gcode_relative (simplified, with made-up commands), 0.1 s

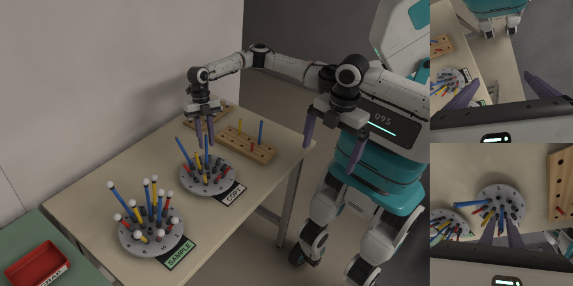R 438 -472 149, 16 33 -93, -95 32 -5, 30. L 372 -29 356, 0 0 -100, 0 100 0, 128. Base. Camera 1049 285 988, -50 -57 -65, -75 66 0

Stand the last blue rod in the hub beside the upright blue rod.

T1 G91 G1 X-1.7 Y-1.9 Z11.3
